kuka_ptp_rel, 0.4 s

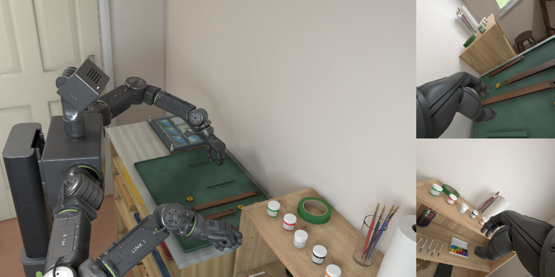R joints 127 102 -112 133 55 -58 45, 462 -389 1158, 42 -4 -91, 91 -8 42, 29, tips 13 19 105, 20 60 105, 5 60 105, -8 34 55, -18 32 50. L joints 93 60 -104 95 109 -38 -27, 563 219 1004, 7 -9 -99, -62 78 -11, 29, tips 12 -18 105, 20 -59 105, 5 -59 105, -8 -34 56, -18 -33 50. Torso joints 766. Base. Camera 204 -1181 2000, 19 83 -52, 98 -19 6

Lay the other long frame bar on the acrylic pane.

R: PTP_REL {A1 0.07, A2 0.19, A3 0.13, A4 0.26, A5 0.04, A6 -0.18, A7 -0.03}
R: GRIP(29.3)
L: PTP_REL {A1 -11.02, A2 -17.67, A3 4.67, A4 -23.37, A5 6.53, A6 -8.87, A7 -23.89}
L: GRIP(29.3)
L: SET_index({index_x 1.0, index_y -0.2, index_z 0.0})
L: SET_middle({middle_x 0.0, middle_y -1.6, middle_z 0.0})
